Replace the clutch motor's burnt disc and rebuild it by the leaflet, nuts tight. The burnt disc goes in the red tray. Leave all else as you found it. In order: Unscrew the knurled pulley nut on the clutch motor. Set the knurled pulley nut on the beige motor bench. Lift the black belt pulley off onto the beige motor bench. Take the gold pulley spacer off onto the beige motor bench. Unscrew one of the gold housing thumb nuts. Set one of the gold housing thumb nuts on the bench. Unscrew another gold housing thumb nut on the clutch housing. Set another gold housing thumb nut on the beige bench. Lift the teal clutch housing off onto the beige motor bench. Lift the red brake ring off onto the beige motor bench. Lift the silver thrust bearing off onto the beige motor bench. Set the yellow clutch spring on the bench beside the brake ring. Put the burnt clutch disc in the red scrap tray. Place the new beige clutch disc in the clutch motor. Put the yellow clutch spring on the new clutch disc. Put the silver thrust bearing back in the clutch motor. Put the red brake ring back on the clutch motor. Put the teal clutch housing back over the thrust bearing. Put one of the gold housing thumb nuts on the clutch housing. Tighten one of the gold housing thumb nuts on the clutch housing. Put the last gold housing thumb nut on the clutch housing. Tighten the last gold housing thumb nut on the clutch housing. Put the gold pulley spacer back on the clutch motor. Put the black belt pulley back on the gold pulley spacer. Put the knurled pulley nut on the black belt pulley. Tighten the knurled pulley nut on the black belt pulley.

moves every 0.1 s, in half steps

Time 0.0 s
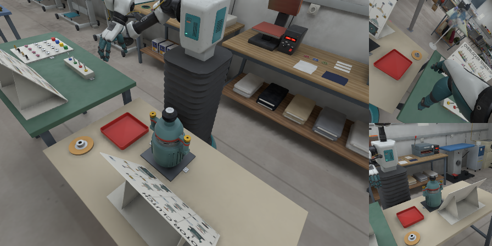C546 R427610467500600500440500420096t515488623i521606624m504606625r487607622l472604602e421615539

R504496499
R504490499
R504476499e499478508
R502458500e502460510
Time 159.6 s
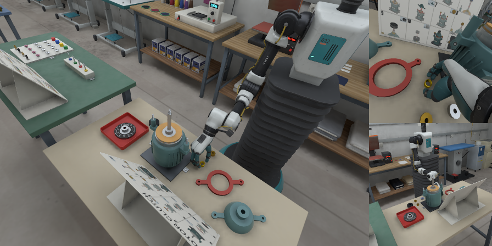C546 R537686370518595473415501448034t515522624i523571626m506571625r490540566l478539559e600641459

hold
hold
Rt500506500i500493500m500494500
Rt500501500i500498500m500499500
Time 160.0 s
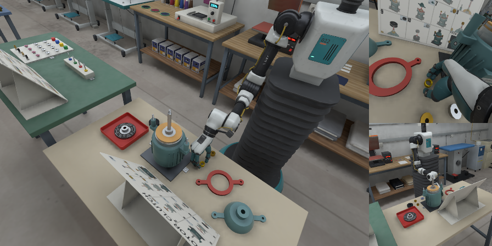C546 R536687370517595472415500448029t515525624i524568626m506568626r490540566l478539559e601641459

Rt501506499i500497499m500497499r500500499l501500499
Rt500504500i500494500m500495500r499500500l501500500
Rt500503500i500495500m500495500r499500500
Rt500502501i500496500m500496500r500500501l500500501
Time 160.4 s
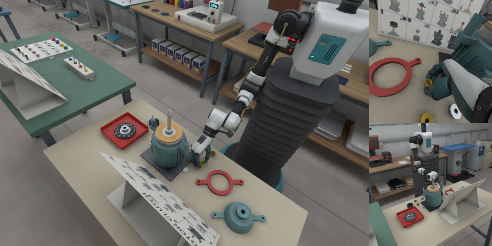C546 R536687370517595472415500448022t515528624i524564626m506564625r489540566l479539559e601641459

Rt500500501m500500499
Rt500505499i500497499m500498499r500500499l500500499
Rt501510497i499496499m500496499r500500497l500500497
Rt501507498i500497499m500498499l501500497
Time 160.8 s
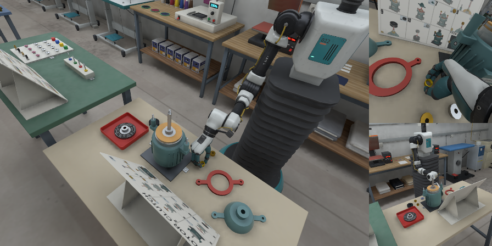C546 R537687370517595472415500448019t515529624i524563625m506564625r490540564l479539558e601641459

Rt501506498i499496499m500496499r500500497
Rr500500497l501501498
Rl500500498
Rt500507498r500500497l500500498
Ri500496499r500500497l500500498
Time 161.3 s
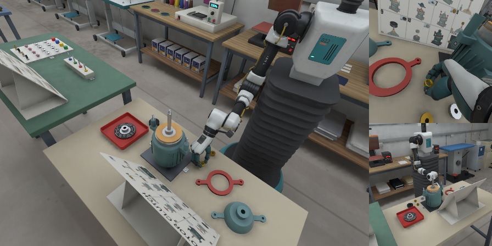C546 R536687370517595472415500448019t516529624i523563625m506563625r490540561l479539555e601641459

Rl500501498
R502486500t500508499r500501498l500501498
R504468501
R506440503
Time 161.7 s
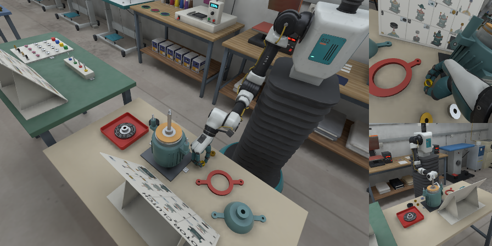C546 R537686370517595472415500448019t515529624i524562625m506563625r490540558l478540553e600641459

R513410506500496500500r500501498l500501499
R513384510500492500500t500508498i499495499m500495499
R508368515500488500500
R495360517500486500500r500502499
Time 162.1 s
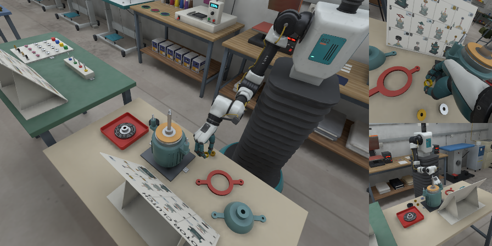C546 R538667372518595473417500444018t515529624i524562625m506563625r490541557l478541551e598640461

R485358518500486500500t500509497m500495498
R471360516502484498500t501510497
R459362516502484498500
R447368514500484500500
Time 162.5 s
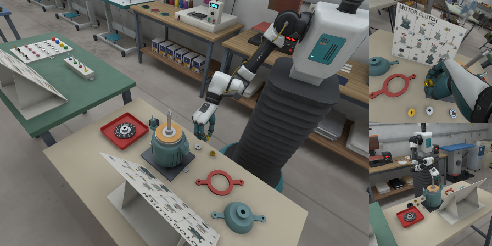C546 R533642375520595475422500437018t515529624i524562625m506562625r490543556l478541551e581634462

R437372514500484500500t500507498i499497499m500497498
R427378515500484500500
R417384513500486500500r500500501
R407396514500486500500
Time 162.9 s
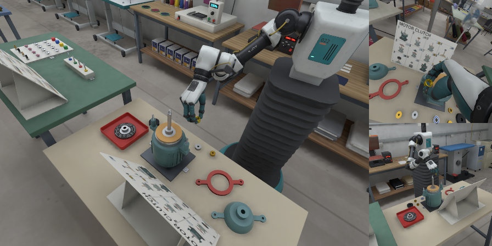C546 R520620378523595477429500429018t515529624i524562625m506563625r490543556l478541551e559619465

R397406512500486500500
R397430510500488500500
R408458508t500508498i500496499m500496499
R434492506t500509498m500495499
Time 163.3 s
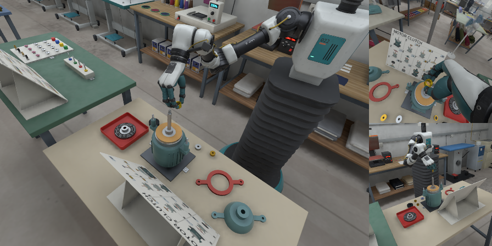C546 R501606380525595479435501424018t515529624i524562625m506563625r490543557l478541551e548605460

R461514504t500510498i499495499r499500499
R486522502500500502500t501510498m500494498
Rt500507498i499497499m500496498
hold
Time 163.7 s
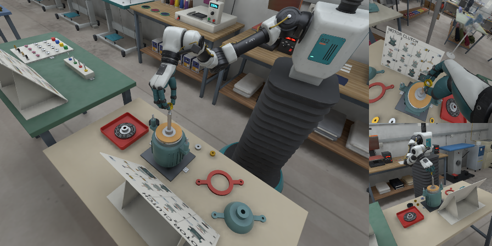C546 R495610380525595479435500424018t515529624i524562626m506562625r490543556l478541551e548604459

R504496501r500500501
hold
hold
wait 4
R506506501503500505500
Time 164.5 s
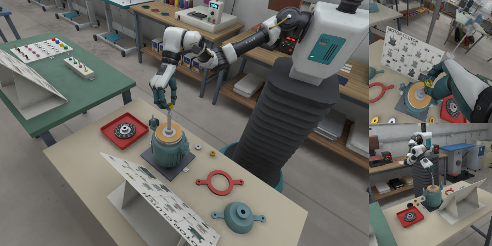C546 R496610380524595479435500424018t515529624i524562625m506562625r490543557l478541551e548604459

R506518499507500509500
R506528499510500514500
R504534499512500516500
R504548499510500512500
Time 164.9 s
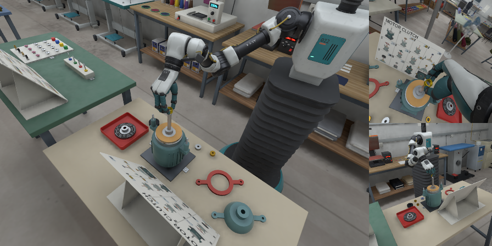C546 R496616380516598485435499424018t515529624i524562625m506562625r490543557l478541551e551607458

R504564499
R504578501502500502500
R504578503
R504572503
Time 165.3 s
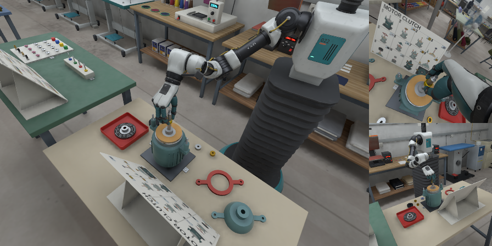C546 R496630380515598487435499424018t515529624i524562625m506562625r490543557l478541551e555613459

R504562501
R502546500
R502530500
R504514501
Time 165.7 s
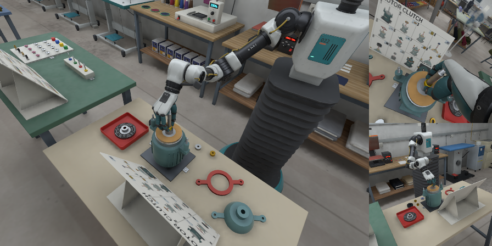C546 R496638380514598486435499424018t515529624i524562625m506562624r490543557l478541551e557616460

Rt501508499l501500501
Rt501509498m500496499l501500500
Rt501510497i499496499r500500499
Rt501511497m500495498l500500499
Rt500505499i500498500m500497499
Rt500500501i500499500m500499500r500500501l500500501
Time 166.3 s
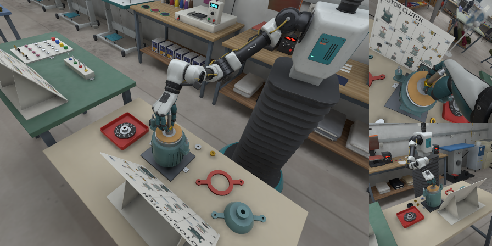C546 R496638380515598486435499424018t516529624i524562626m507562624r490543557l478541551e557616460

R504502499t500497500i500502500m500502500r500500501l500500501
Rt500496500i500504500m500504500
R506494499t500496499i500505499m500506500
R506484499t500497500i500505500
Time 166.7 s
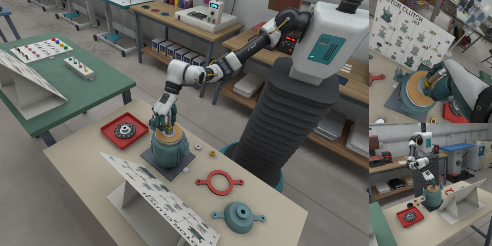C546 R495639380515598486435499424026t516525624i524566625m507566624r490543558l478541552e557616460

R506460501t500499500r500500502l501499503
R506430499m500502500r500497504l500499503
R501416504m500501501r500497504l501498505
R493418507t499500500m500501501r500499502
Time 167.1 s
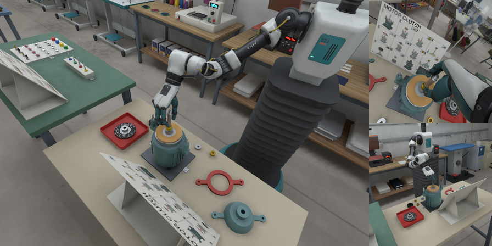C546 R496627380514598487435499424030t516524624i524569626m507569625r490540562l478539556e555613459

R478438527502506502500t499495500i500506500m500506501r500500502l501499504
R462462551504516503500r500500502l500500502
R462496577505528505500r500500502l500500502
R479532596507538505500t500498500r500500502
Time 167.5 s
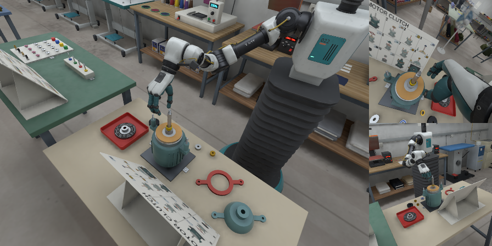C546 R489623390511599488426500432040t515519624i524575626m507575626r490540564l478539559e551609465

R513566597509544505500r500500502
R545590588509548505500r500500502
R566606573511552506500
R574616558511552506500
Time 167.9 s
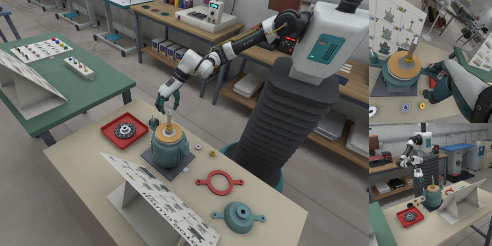C546 R495637405504599491411500455041t515519624i524575626m507575626r490540566l478539560e556612487

R572624544512552504500
R566630533512552502500
R555636525512548502500
R542636517510538500500
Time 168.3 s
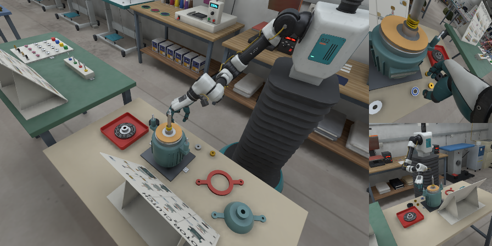C546 R507665414500600498401500489041t515519624i524575626m507575626r490540566l478539560e575630484

R529618509508524499500
R516588502504512501500
R506552499
R502524498
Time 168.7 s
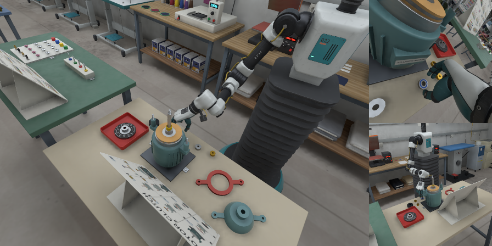C546 R510680414500600500400500497041t515519624i524575626m507575626r490540566l478539560e586636478

hold
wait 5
R500498498
hold
hold
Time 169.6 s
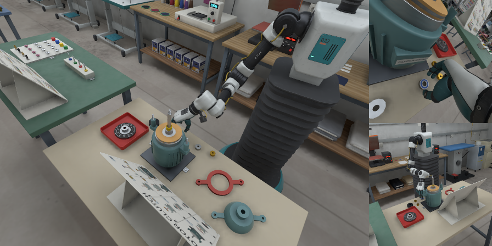C546 R510681414500600500400500497041t515519624i524575626m507575626r490540566l478539560e586636477

R502496500
hold
R502506500
R502526500
R502538500
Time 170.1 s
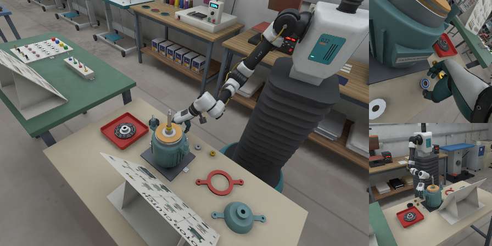C546 R510683414500600500400500497041t515519624i524575626m507575626r490540566l478539560e586637477

R502538500
R502524498
R502512498
hold
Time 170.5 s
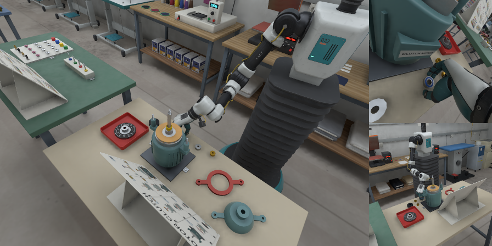C546 R510688414500600500400500497041t515519624i524575626m507575625r490540566l478539560e588637476

hold
Rt500511500i500494500m500495500
hold
Rt500506500i500494500m500494500
Rt500504500i500494500m500494500
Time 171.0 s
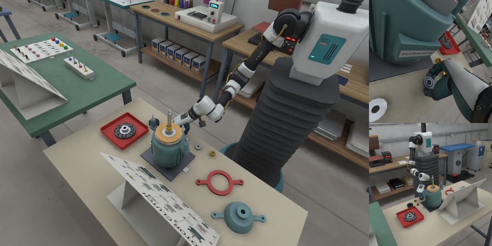C546 R510688414500600500400500497030t515526625i524570626m507570626r490540566l478539560e588637476

Rt501503499i500498499m500498499
Rt501509498i499497499m500497498r500500498l501500498
Rt502514496i499496498m500496497r500500497
Ri499495499l501500497
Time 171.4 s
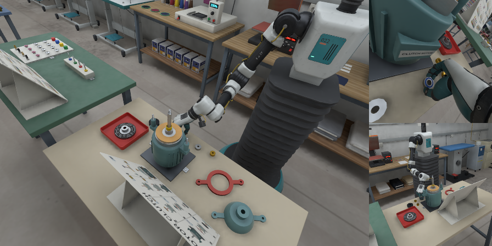C546 R510688414500600500400500497028t515526624i524568625m507569625r490540565l479539559e588637476

Rt501513497i499494499m499494499r500500497
R502498500r500500497l501500497
hold
Rm500494498r500500497l500500498
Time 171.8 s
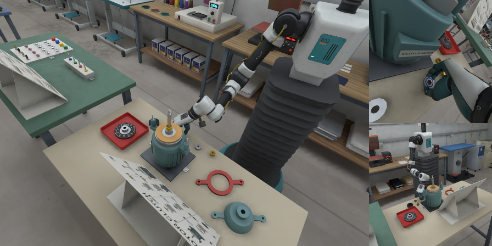C546 R510688414500600500400500497027t515527624i524568625m506569625r490540560l479539555e588637476

Rl500500498
R502494500
R502478500r500501497l500501498
R500452500500498500500
R498412498500492500500t500508498i500496499m500496499
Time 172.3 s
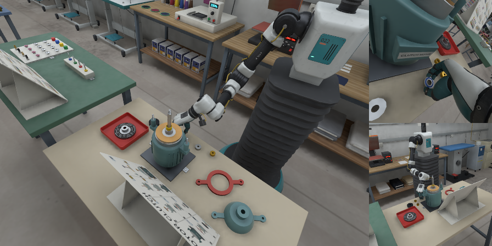C546 R510685414500600500400500497027t515527624i524568625m506569625r490541557l479540552e587637477

R497382495500482500500r500501499l500501499
R491358493500470500500
R485350490500462500500t500510498i499495499m500495498r500501499l500501499
R478346484500458500500t501512497i499494499m500494498r499501499
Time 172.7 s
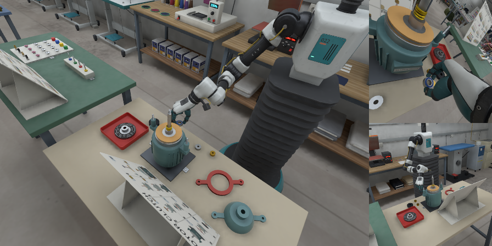C546 R508662413500600500402500481027t514527624i524568625m506569625r490542556l478541551e576630484

R473350478500458500500r499502499
R466352468500458500500
R463356462502458500500
R461360451500458500500
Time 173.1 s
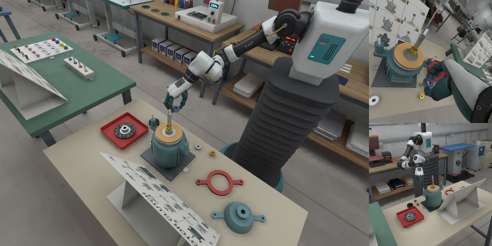C546 R503638409500600500409500458027t514527624i524568626m506569625r490543556l478541551e558615487

R459364441500458500500t501510498i499495499m500495499
R463376425500458500500t501508498i499496499m500496499
R471392411500460500500t501509498
R491422401500466500500t501511497i499495498m500494498
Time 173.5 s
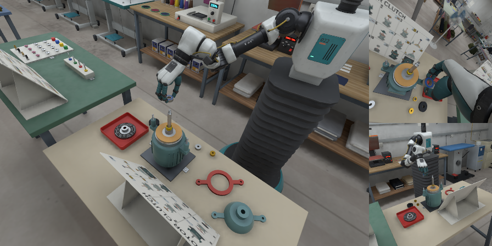C546 R495615398500600500424500436027t514527624i524568626m506569626r490543556l478541551e551609466

R509456404500474500500t501512497i499494498
R519494428500484502500
R517516458t501508498i500496499m500496498
R510518485500498502500
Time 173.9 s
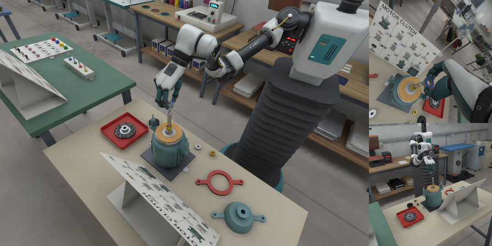C546 R496609381500600500435500424027t514527624i524568625m506569625r490543556l478541551e554608446

hold
Rm500496499
hold
hold
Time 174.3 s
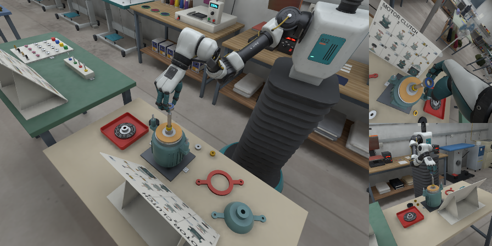C546 R496611380500600500435500424027t514527624i524568625m506569625r490543556l478541551e555609446

R504496501
hold
R506496503
hold
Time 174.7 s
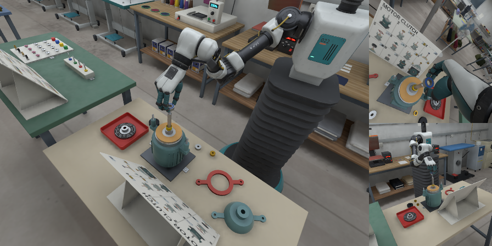C546 R497611380500600500435500424027t514527624i524568625m506570625r490543556l478541551e555609446

hold
hold
R502508500
R502520500
R504534501
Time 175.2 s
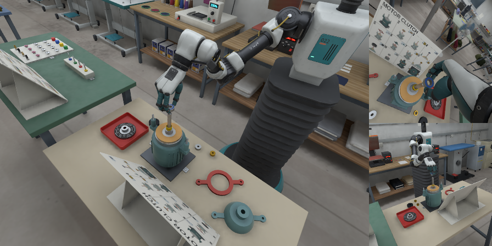C546 R497613380500600500435500424027t514527624i524568625m506570625r490543556l478541551e556610447

R504538501
R504554501
R502566500
R502574500
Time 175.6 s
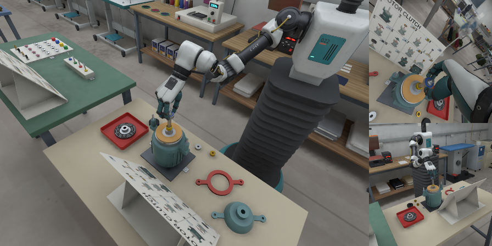C546 R497623380500600500435500424027t514527624i524568625m506570625r490543556l478541551e558614450

R504568501
R504552501
R504532501
R502514500
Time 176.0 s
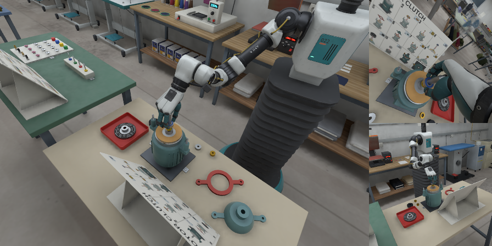C546 R497633381500600500435500424027t514527624i524568625m506570625r490543556l478541551e561618453

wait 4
R504496501t501506499i499497500m500497499
Rt500502500i500499500m500499500
R504494501t500499500i500501500m500501500
Rt500497500i500503500m500503500
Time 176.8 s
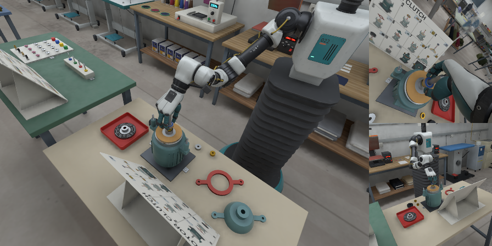C546 R497634380500600500435500424030t514525624i524569625m506571625r490543556l478541551e561619453

R502486500t500496500i500505500m500505500
R502474500
R502448500t500497500m500501500r500498504l500500502
R506428499t501497500r500499503l500499503
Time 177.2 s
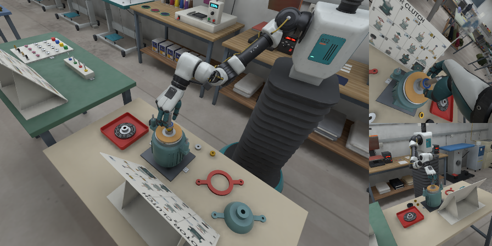C546 R497629380500600500435500424038t514521624i524573625m506574625r490542558l478541552e560617452

R516424490500502500500r500498507l501498506
R532440477500508500500t501494500i499505500m500505500r500500504
R558474454500518500500t500483500i499517500m500517500r500500504l500500503
R579510437500530500500r500500502l500500502
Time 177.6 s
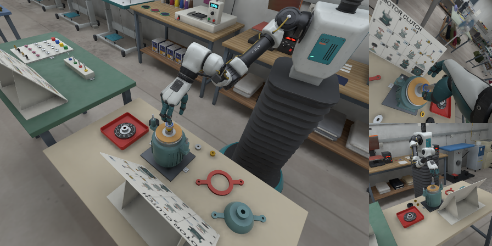C546 R503620375500600500430500429059t515510624i524584626m507584626r490542563l478540557e562616444

R592546427500538500500r500500502
R597570424500544500500m500503500l501499502
R592590427500546500500r500500501l501500501
R585598432500546500500r500499501l501500501
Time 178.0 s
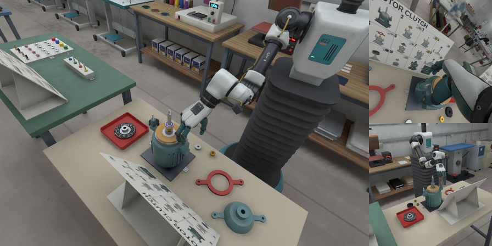C546 R520634361500600500413500451072t515503624i523590625m506590625r490541565l479539559e583623428

R576608441502544500500
R569614446502544500500r500499501
R560624455500544502500
R551630461500544502500
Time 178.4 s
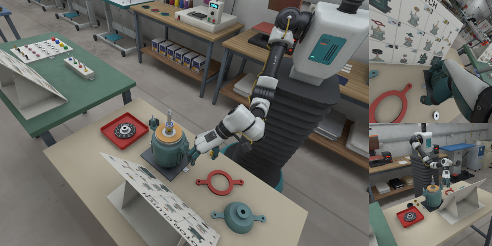C546 R532656351500600500402500478072t515503624i523590625m506590625r490540566l479539559e600625421

R539632472500540502500
R525622480500532500500
R513596492498520500500
R506566499
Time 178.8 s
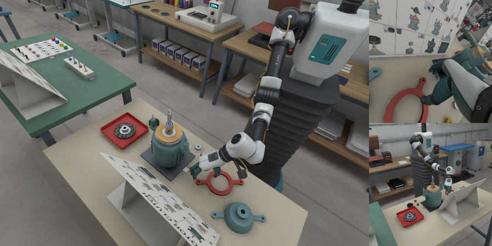C546 R536676348500600501400500496072t515503624i523590625m506590625r490540566l479539559e603623417

R504534503
hold
hold
hold
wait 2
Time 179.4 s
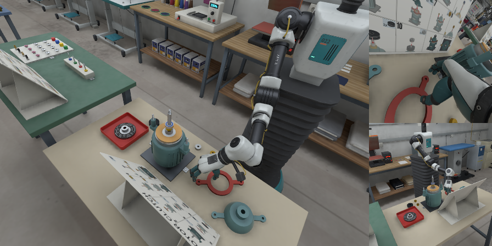C546 R536681348500600500400500497072t515503624i523590625m506590625r490540566l479539559e603623417

R500496500
hold
R500496500
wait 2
R502514500
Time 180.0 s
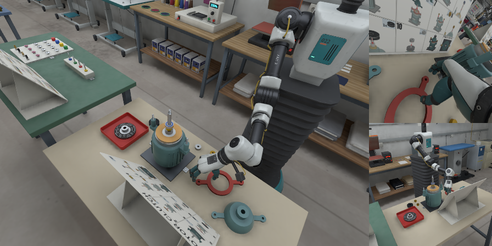C546 R536681348500600500400500497072t515503624i523590625m506590625r490540566l479539559e603623417

R502532500
R502540500
R502532500
R502516500
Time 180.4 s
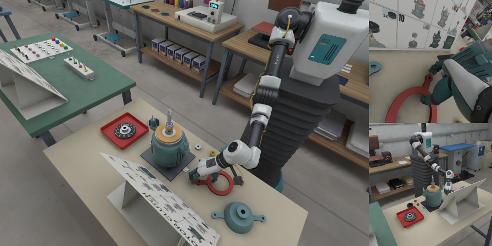C546 R536688348500600500400500497072t515503624i523590625m506590625r490540566l479539559e601622416

hold
hold
Rt500507500i500494500m500494500
Rt500513500i500488500m500488500
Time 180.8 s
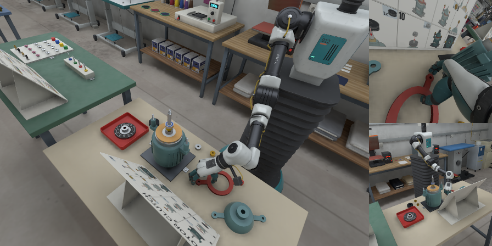C546 R536688348500600500400500497070t515504624i523589625m506590625r490540566l479539559e601621416

Rt500513500i500488500
Rt501500500i500494500
Rt501511500m500497500r500500499l500500499
Rt502524497i499491499m500492498r500500497l500500497
Rt502535493i499487498m499489497
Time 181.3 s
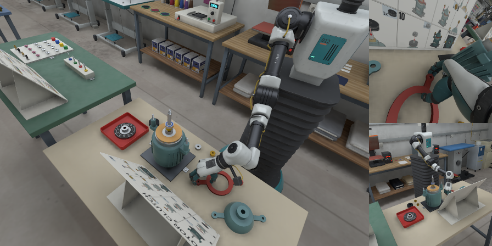C546 R536688348500600500400500497057t515510625i524582626m507583625r490540565l479539558e601621416

Rt502532494i499486498m499488497r500500497
Rt502533493i498482498m500484497r500500497l501501498
Rl501501498
Rr500500497l501501498
Rr500501497l500500498
